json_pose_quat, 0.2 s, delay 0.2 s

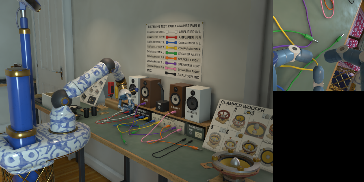R 539 16 148, -20 -66 -72, -95 -6 32, 22, tips 0 -19 133, 16 9 132, -17 9 133. Base. Camera -595 -1412 642, 63 75 -20, 77 -64 0
{"arm": {"position": [0.539, 0.016, 0.148], "rotation": [0.344, 0.713, -0.594, 0.143], "gripper": 0.022, "thumb": [0.000, -0.019, 0.133], "index": [0.016, 0.009, 0.132], "middle": [-0.017, 0.009, 0.133]}, "base": [0.000, 0.000, 0.000]}

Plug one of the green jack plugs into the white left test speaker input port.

{"arm": {"position": [0.539, -0.014, 0.124], "rotation": [0.346, 0.623, -0.697, 0.081], "thumb": [0.000, -0.020, 0.133], "middle": [-0.017, 0.009, 0.132]}}
